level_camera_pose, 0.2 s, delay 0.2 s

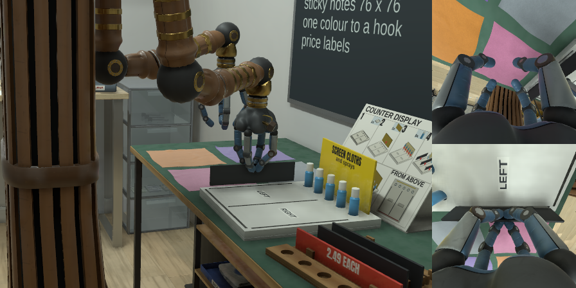R 130 459 1715, 0 100 1, -90 -1 43, 7, tips 0 -15 178, 13 -2 177, -1 12 178, -11 1 178. L 40 371 1926, 0 100 0, 100 0 9, 60, tips 0 40 179, 40 0 179, 0 -40 179, -40 0 179. Base. Camera 548, 1 23 97, 100 -4 0
R533615679500600501410499543007t500500500i500500500m500500500r500500500 L510593731500600500600500509060t500500500i500500500m500500500r500500500 B500500500

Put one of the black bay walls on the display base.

R532616679499600502409498542000t496517489i481514488m503470477r530487478
